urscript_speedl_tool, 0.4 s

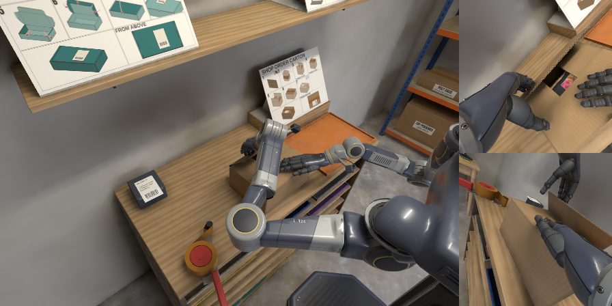R 282 842 702, -38 92 -14, -93 -37 8, 29, tips 56 104 75, 26 144 97, 6 152 104, -16 144 99, -39 122 87. L 110 731 703, 6 100 -7, 41 -9 -91, 84, tips 15 -2 126, 20 -103 125, 4 -100 125, -12 -102 121, -28 -100 104. Base. Camera 932, 0 70 71, 100 0 0

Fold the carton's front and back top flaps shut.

speedl(in_tool([0.000, 0.000, 0.000, 0.00, 0.00, 0.00]), a=5) # right
rq_move(177) # right
set_thumb([0.000, 0.000, 0.000]) # right
set_index([0.000, 0.000, 0.000]) # right
set_middle([-0.002, 0.004, -0.004]) # right
set_ring([0.000, 0.000, 0.000]) # right
set_little([0.000, 0.001, -0.003]) # right
speedl(in_tool([0.000, -0.005, 0.088, 0.10, -0.02, -0.01]), a=5) # left
rq_move(11) # left
set_thumb([0.000, 0.000, 0.000]) # left
set_index([0.001, 0.004, 0.001]) # left
set_middle([0.000, 0.000, 0.000]) # left
set_ring([0.000, 0.000, 0.000]) # left
set_little([0.000, 0.000, 0.000]) # left
set_base([0.000, 0.000, 0.000])
